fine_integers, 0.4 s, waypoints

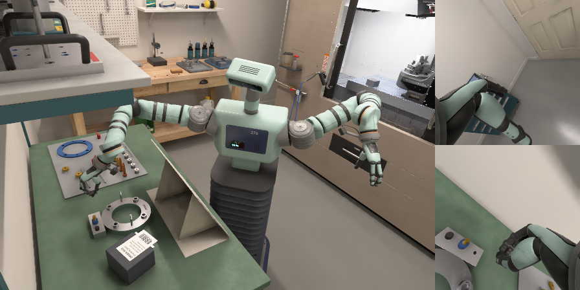R 509 -527 127, -1 0 -100, 54 -84 -1, 8, tips 13 28 104, 20 47 105, 6 49 105. L 329 448 304, 0 0 -100, -91 -42 0, 81, tips 13 10 103, 18 -89 104, 3 -90 105. Base. Camera 1272 133 882, -84 -19 -50, -25 97 5
50935,-52673,12672,-30090,-8855,184,773,1327,2783,10435,1950,4723,10529,568,4909,10492,32912,44815,30436,-26463,16877,26,8060,1270,1032,10331,1780,-8904,10425,342,-8954,10524,0,0,0

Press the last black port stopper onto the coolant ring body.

53759,-51805,7741,-29204,-11593,-14,0,1550,4322,9919,1815,3844,10203,489,4338,10201,32906,44816,30435,-26473,16887,17,8060,1269,1031,10332,1783,-8903,10426,342,-8952,10525,12,10,0
